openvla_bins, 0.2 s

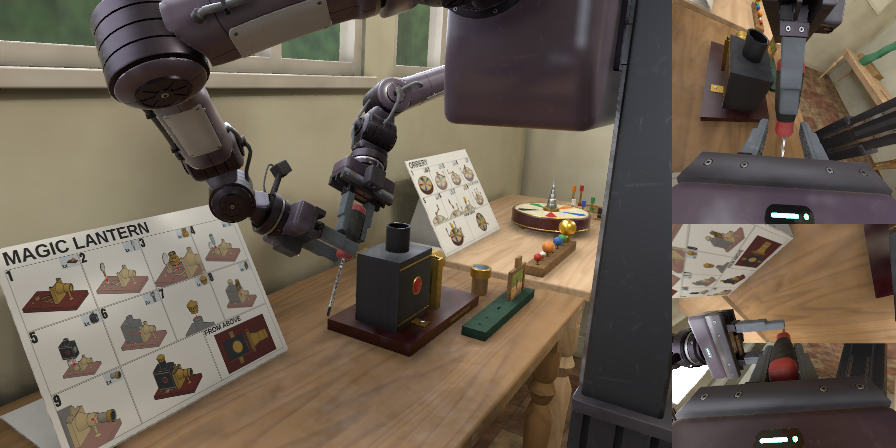R 26 12 958, -22 86 -46, 80 43 42, 29. L 8 45 939, 80 43 42, 55 -24 -80, 44. Base. Camera 1292, 2 -97 -25

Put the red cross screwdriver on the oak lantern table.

128 128 128 128 128 128 0 130 130 129 128 128 128 103 128 128 128
